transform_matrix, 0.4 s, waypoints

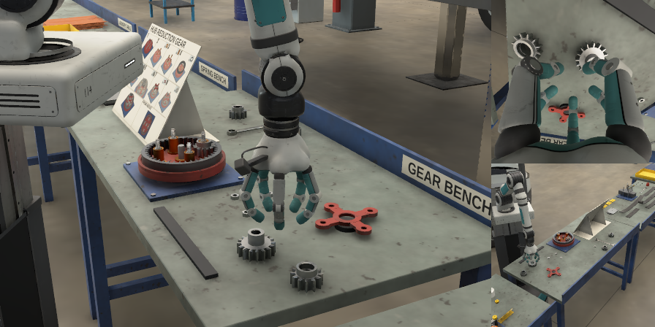R 429 115 88, 0 1 -100, -6 100 1, 59, tips 0 -37 146, 35 -11 146, 22 30 146, -22 30 147, -35 -11 147. Base. Camera 544 -899 584, -16 92 -37, 99 16 -2
matrix: -0.998 -0.056 -0.004 0.429 -0.056 0.998 0.013 0.115 0.003 0.013 -1.000 0.088; gripper: 0.059; thumb: 0.000 -0.037 0.146; index: 0.035 -0.011 0.146; middle: 0.022 0.030 0.146; ring: -0.022 0.030 0.147; little: -0.035 -0.011 0.147
base: 0.000 0.000 0.000

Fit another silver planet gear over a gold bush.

matrix: -0.998 -0.055 0.001 0.473 -0.055 0.998 0.007 0.043 -0.001 0.007 -1.000 0.067; index: 0.035 -0.012 0.146; little: -0.035 -0.011 0.146
